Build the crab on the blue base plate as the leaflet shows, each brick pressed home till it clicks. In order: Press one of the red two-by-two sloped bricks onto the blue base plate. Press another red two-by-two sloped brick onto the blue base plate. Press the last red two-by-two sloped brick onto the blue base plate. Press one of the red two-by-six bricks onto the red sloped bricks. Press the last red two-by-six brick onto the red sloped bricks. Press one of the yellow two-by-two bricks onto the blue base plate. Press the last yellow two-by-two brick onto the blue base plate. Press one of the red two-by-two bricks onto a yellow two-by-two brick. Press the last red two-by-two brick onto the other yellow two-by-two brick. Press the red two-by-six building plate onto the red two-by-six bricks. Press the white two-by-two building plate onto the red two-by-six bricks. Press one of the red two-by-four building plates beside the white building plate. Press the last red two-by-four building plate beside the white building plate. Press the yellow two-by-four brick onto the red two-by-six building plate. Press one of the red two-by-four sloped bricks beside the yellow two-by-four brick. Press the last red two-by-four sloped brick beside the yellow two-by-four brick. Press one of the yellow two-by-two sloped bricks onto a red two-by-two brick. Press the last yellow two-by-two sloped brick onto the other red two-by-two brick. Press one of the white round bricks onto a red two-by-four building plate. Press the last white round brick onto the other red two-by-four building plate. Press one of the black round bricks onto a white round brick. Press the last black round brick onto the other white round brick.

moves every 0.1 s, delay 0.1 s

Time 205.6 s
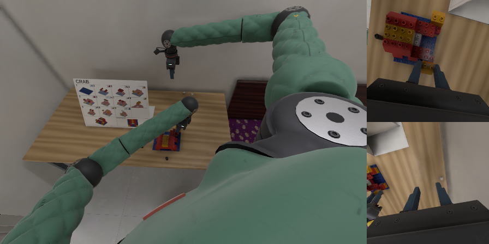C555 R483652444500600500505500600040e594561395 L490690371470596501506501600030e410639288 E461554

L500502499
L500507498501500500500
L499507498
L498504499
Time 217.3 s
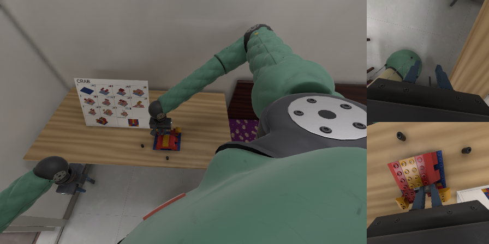C555 R470692365500600500400500506014e574576401 L390683291500600500506500600040e332613180 E461554

R501500498
hold
R501501499
R501502499
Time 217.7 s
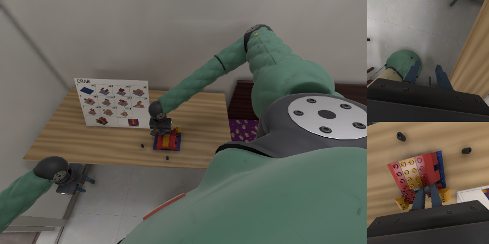C555 R470693365500600500400500506014e574576401 L390683291500600500506500600040e332613180 E461554

R501503499
R501504499
hold
hold
R501501499
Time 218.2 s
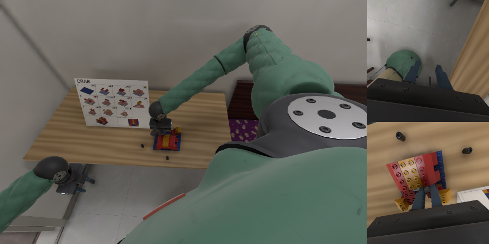C555 R470694365500600500400500506014e574577401 L390683292500600500506500600040e332613181 E461554

R501499499
hold
hold
R500499499500500500511
hold
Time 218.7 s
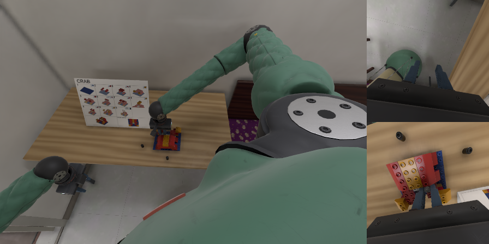C555 R470693365500600500400500506014e574577401 L390683291500600500506500600040e332613180 E461554

hold
hold
R501493499
R501484499
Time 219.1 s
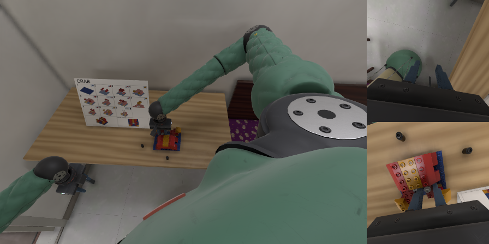C555 R470693364500600500400500506025e574577401 L390683291500600500506500600040e332613180 E461554

R501472502500502500500e505486502
R503461506500506500500e509481501
R506463517500515500500e516482499
R510479528500526500500e519491496
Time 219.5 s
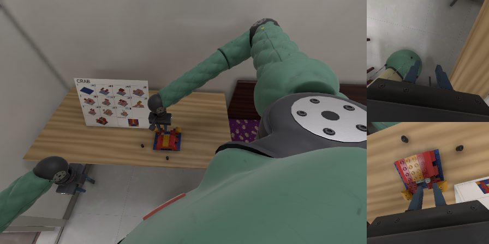C555 R471681366500600500401500512025e578572401 L390683291500600500506500600040e332613180 E461554

R513495537500534500500e518497495
R513502539500535500500
R513504539500535500500
R514505539500535500500
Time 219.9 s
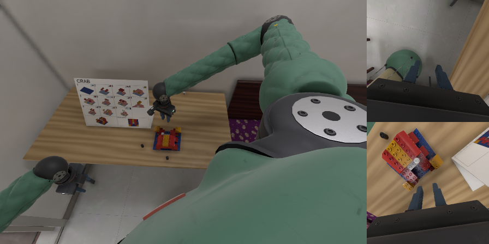C555 R475679382500600500418500557025e587568399 L390682291500600500506500600040e331613180 E461554

R513505538500535500500
R514505538500535500500e506502497
R513506537501535500500e503503498
R513507539501536500500e501503499
